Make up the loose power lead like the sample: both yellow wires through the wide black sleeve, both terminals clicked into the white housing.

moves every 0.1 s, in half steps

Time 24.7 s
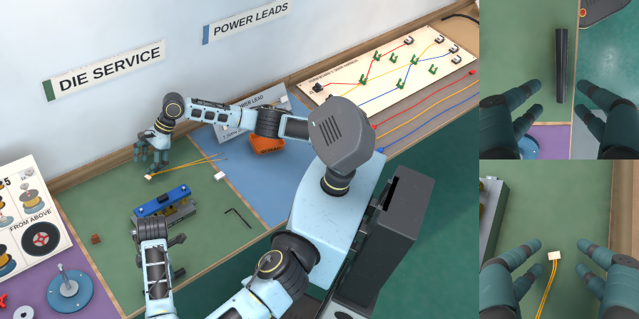C550 R455803495465586463427499568042t519471631i519529631m481529631r481471631e551765512 L474802399501600498559498419042t519529631i519471631m481471631r481529631e496754327

R496542471500464500500t500503499r500505499 L511580499t500495500i500505500m500505500
R495550478500478500500t500512497i500482496m500482496r500519495 L508570499498500499500t500499500i500501500m500501500r500499500
R496544486t500505499i500494499m500494499r500507498 L504552498t500493499i500511498m500511498r500489498
R499534492t500499501i500502501m500502501r500497501 L503534500t500499500i500501500m500501500r500499500
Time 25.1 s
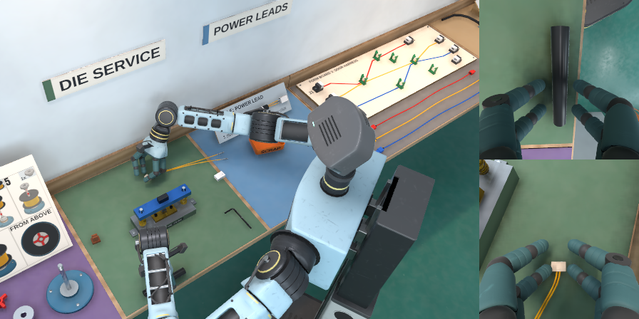C550 R453811491470586458418500558023t519479630i519519629m481519629r481482629e547763507 L474814399502600497559497419029t519523631i519477630m481477630r481523630e497757328

R501518496i500507502m500507502 L503518500t500492498i500512497m500512497r500488497
Rt500496501 Lt500502501i500497501m500497501r500503501
Lr500503501
Rm500502500 Li500493502
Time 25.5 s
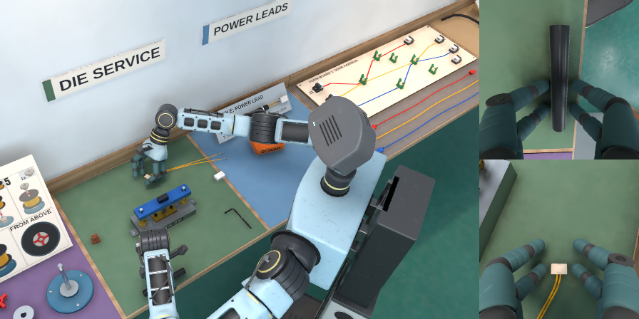C550 R453813490470586458418500558034t519475631i519525631m481525631r481476631e546764506 L475815399502600497559497419028t519523631i519480630m481479630r481523631e497758327

Lt500502500i500493502m500494502
Rm500501500r500497500 Li500493502m500494502
Li500493502
Rt500505500i500495500m500495500r500504500 Lt500495500i500502501m500503501r500495500
R500500500r500504500 L502500501i500504500m500504500
Rt500505500i500495500m500495500 L502500501t500495500i500504500m500505500
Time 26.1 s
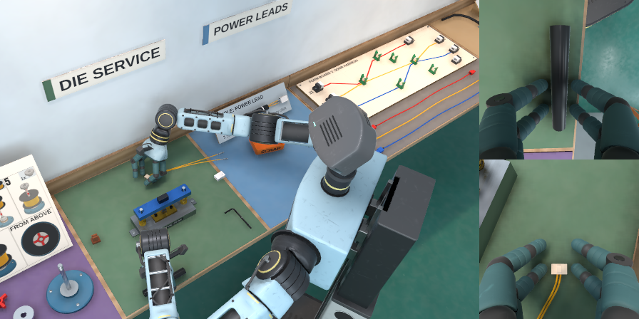C550 R453813490470586458418500558028t519478631i519522631m481523631r481477631e546764506 L475815399501600498559497419026t519521631i519479631m481479631r481521631e497758327

Rt500505500i500495500m500495500r500505500 Lt500495500i500505500m500505500r500495500
R504500501t500505500i500495500m500495500 Lt500495500m500505500r500495500
Rt500505500i500495500m500495500r500505500 Lt500495500i500504500m500505500
Rt500505500i500495500m500495500r500505500 Lt500499500i500501500m500501500r500499500
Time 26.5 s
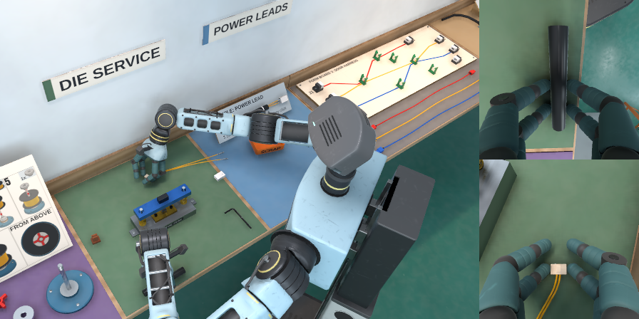C550 R453813491470586458418500558016t519484631i519516631m481518631r481481631e546764506 L475815399501600498559497419018t519516631i519482631m481482631r481517631e497758328

Rt500505500i500495500m500495500r500505500 Lt500497499i500506498m500506498r500495498
Rt500505500i500495500m500499500r500500499 Lt500496498i500508497m500508497r500493497
Rt500505500i500495500r500499500
Rt500505500i500495500 Li500506498m500506498r500494498
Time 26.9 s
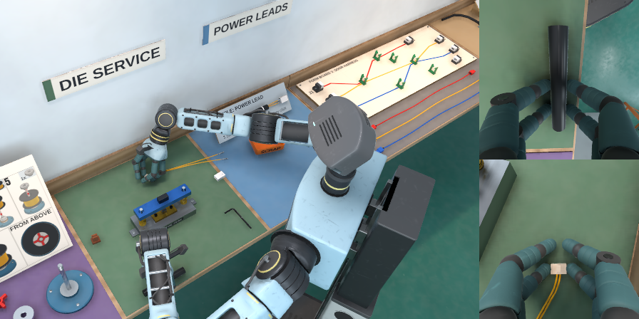C550 R453813491470586458418499558005t519490631i519511631m481517631r481481631e546764506 L475815399501600497559497419016t519516631i519483631m481483631r481516631e497758328

Rt500505500i500495500
Rt500504500i500495500
Rt500502498i500496498m500494498r500505498
Rt500503498i500494497m500492498r500507498
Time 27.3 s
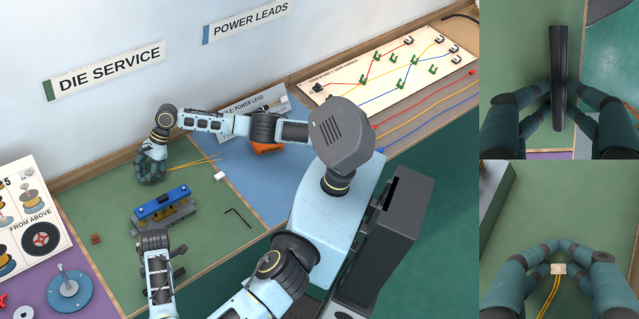C550 R453813491470586458418499558000t519494631i519507631m481517631r481481631e546764506 L475815399502600497559497419016t519516631i519483631m481483631r481516631e497758328

hold
hold
R508478499 L503480500
R513450500 L503458500
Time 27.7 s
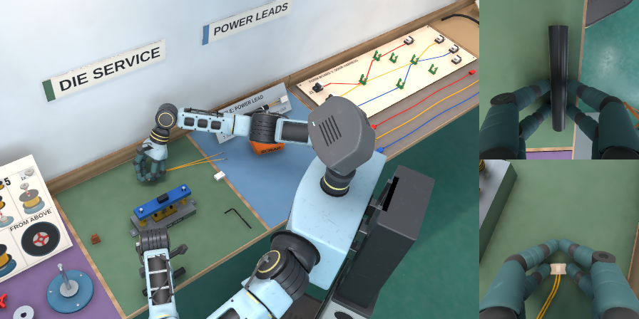C550 R454811491470586458418499558000t519494631i519506631m481516631r481482631e547764506 L475814399502600497559497419016t519516631i519483631m481483631r481516631e497758328

R524412502 L503430503503504500500
R535386506 L506414505505510497500
R542370507499500502500e522476548 L511422512515526492500
R543364505497498503500i500496498 L516438519526542488500
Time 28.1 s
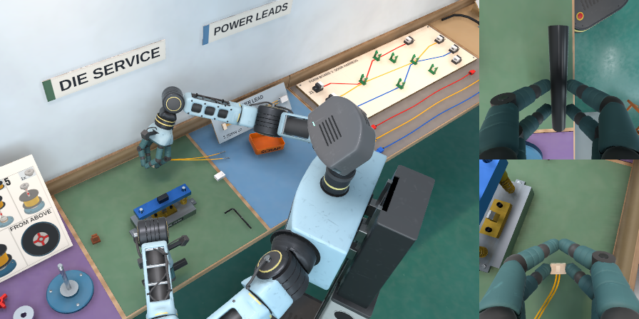C550 R459793491469586459419499558000t519494631i519506631m481516631r481481631e550763513 L476801400504600502551500414016t519516631i519483631m481483631r481516631e496754327

R544362501493496505500 L519456524534554484500
R544360495491494508500 L520466525537560484500
R546360489486490514500i500496498 L521472528540562484500
R546360484480488520500 L524472531543562487500
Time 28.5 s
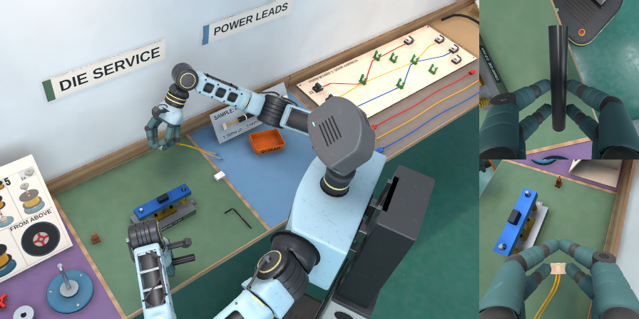C550 R466769490466581453417497555000t519494631i519507631m481516631r481481631e553758519 L479795405517596521519517403016t519516631i519483631m481483631r481516631e498752324

R545360481475484523500t500502499 L524472534546560489500
R544358477472482526500 L525472535547558491500
R543358474471482528500 L527474536551556493500e504500495
R545360472471480531500e502482510 L529474540554552496500
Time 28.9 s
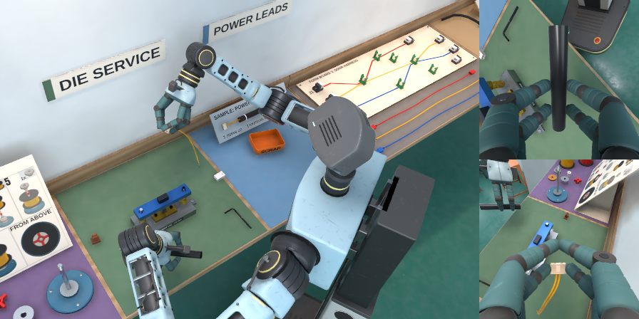C550 R473745486459567438413492548000t519494631i519507631m481516631r481481631e555756522 L483790412533586538488544411016t519516631i519483631m481483631r481516631e499752322

R546360471470480532500i500497499 L530474542558550500500
R546360468469480534500 L532474546560546501500
R545362462466478534500 L534476547563544503500
R543364458463476537500 L535478551566540506500
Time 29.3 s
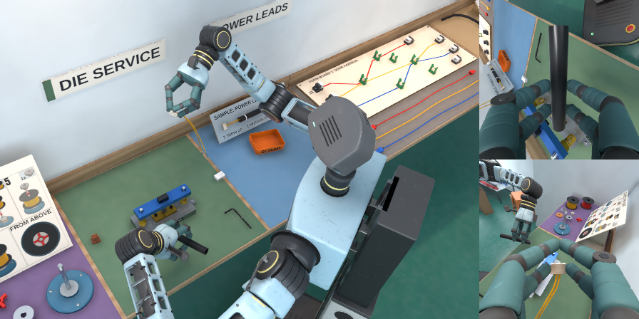C550 R480721480456546423410482540000t519494631i519507631m481516631r481481631e555753523 L489786420545570556466571438016t519516631i519483631m481483631r481516631e500753322

R543366453459474542500 L538478554567534510500
R543368447458474546500 L540478558569530512500
R543372440454472548500 L543478560569524514500
R543376434452470551500 L545480565572520517500
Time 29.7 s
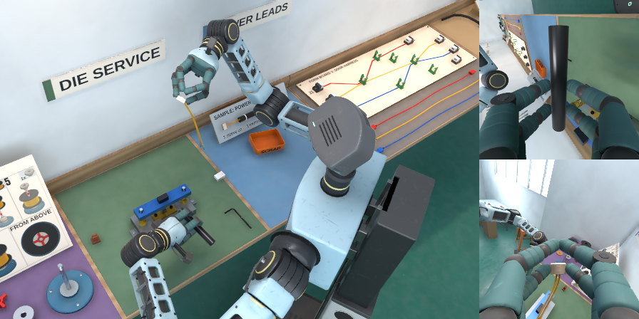C550 R487698471462515409411468532000t519494631i519507631m481516631r481481631e551753518 L496781430552547571452585478016t519516631i519483631m481483631r481516631e502759323

R540388434453470549500 L547482569573512520500
R535404440455472546500 L548482570573506523500
R527426452465478535500 L550482574571500524500
R521448466474484528500 L551480575570496526500e535580535
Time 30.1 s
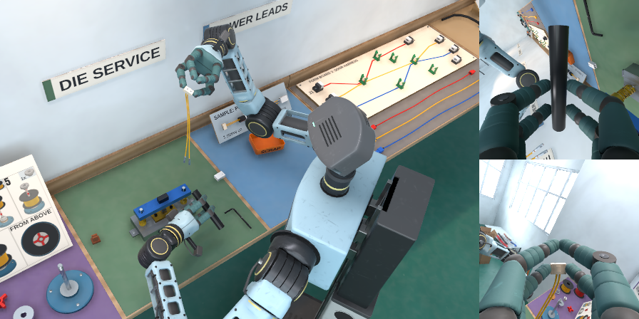C550 R493682461476485404416454528000t519494631i519507631m481516631r481481631e545756509 L503778443551521584441579516016t519516631i519483631m481483631r481516631e505770326

R514470480484492515500 L541476572563494522500e532578546
L528470566553494518500e524566549
L507464551534496513500e506544545
R502498501 L493462533
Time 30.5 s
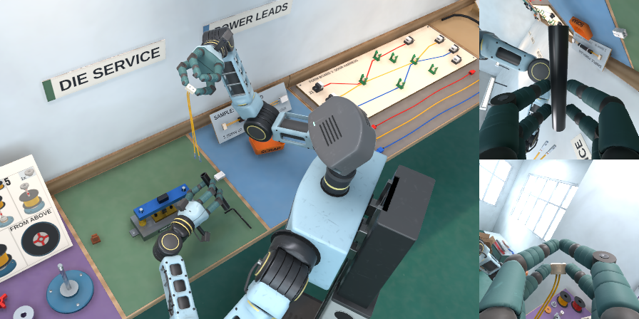C550 R494680459479480404418451529000t519494631i519507631m481516631r481481631e543757505 L507772454547501588433565535016t519516631i519483631m481483631r481516631e510782334

L489472517506498502500
hold
hold
hold
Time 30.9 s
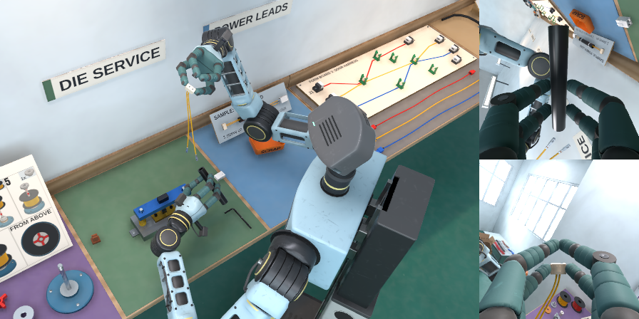C550 R494680459479480404418451529000t519494631i519507631m481516631r481481631e543757505 L505770455546500589432564536016t519516631i519483631m481483631r481516631e508782336

hold
hold
hold
hold
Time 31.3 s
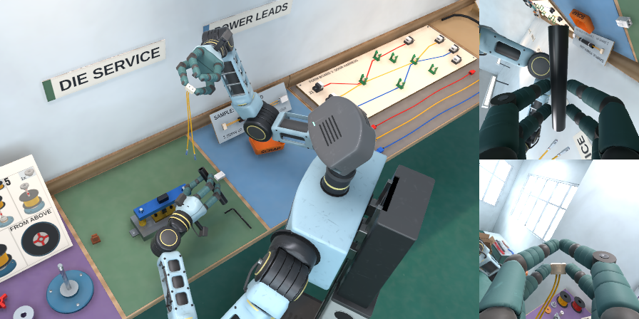C550 R493680459479479404418451529000t519494631i519507631m481516631r481481631e543757505 L505770455546500589432564536016t519516631i519483631m481483631r481516631e508782336

hold
hold
hold
hold
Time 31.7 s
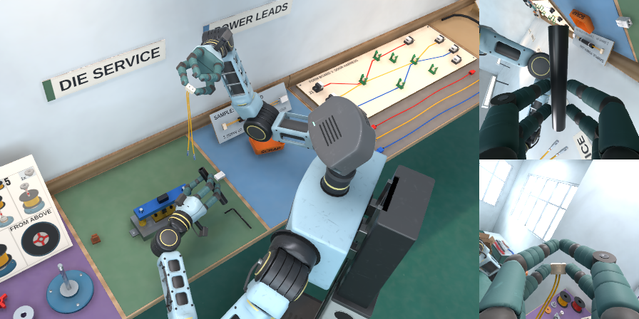C550 R494680459479479404418451529000t519494631i519507631m481516631r481481631e543757505 L505770455546500589432564536016t519516631i519483631m481483631r481516631e508782336

hold
hold
hold
hold
L495486506501498498500
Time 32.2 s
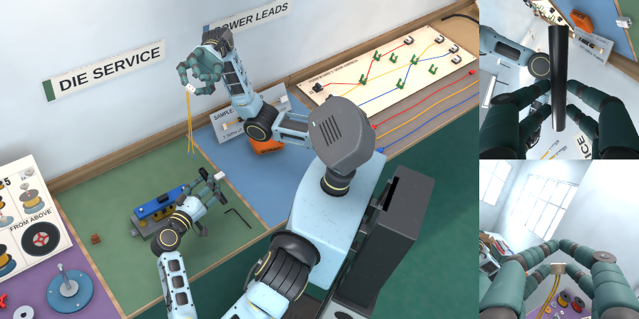C550 R494680459479479404418451529000t519494631i519507631m481516631r481481631e543757505 L505770455546500589432564536016t519516631i519483631m481483631r481516631e508782336

L490472512
L484464515504498498500
L483468514
L478476513
